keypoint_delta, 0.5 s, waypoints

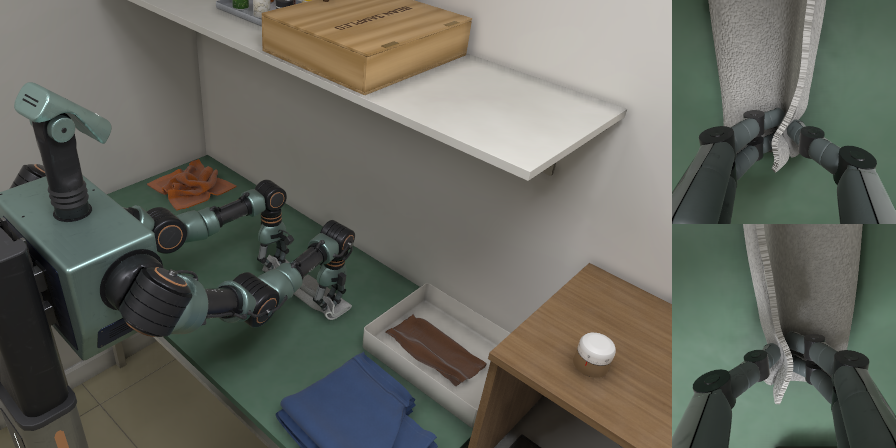R 25 1212 1324, -7 100 2, 71 4 70, 3, tips 0 -11 146, 12 8 147, -12 9 147. L -137 1212 1489, 3 100 -7, -71 -3 -71, 1, tips 0 11 146, 12 -7 147, -12 -8 146. Base. Camera 1243, 2 58 81, 100 -4 0

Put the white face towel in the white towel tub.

R503384502559495560551482553t500521489i500484492m500485493 L503384504559495557552484549t500482491i500515493m500513494 B500500500
